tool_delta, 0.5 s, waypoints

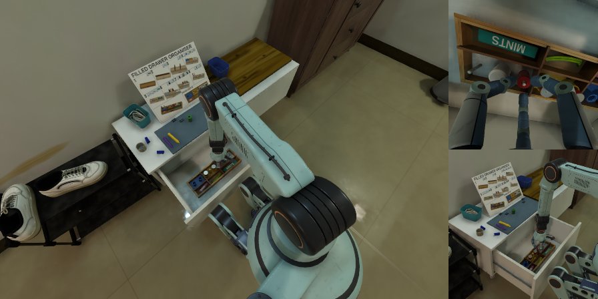R -32 985 434, 0 100 -1, -89 0 -46, 29, tips 0 -22 147, 20 11 147, -19 12 146. Base. Camera 1048, 0 89 46, 100 0 0

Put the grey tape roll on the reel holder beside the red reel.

R499507311498499508501t500500500i500500500m499500500 B500500500
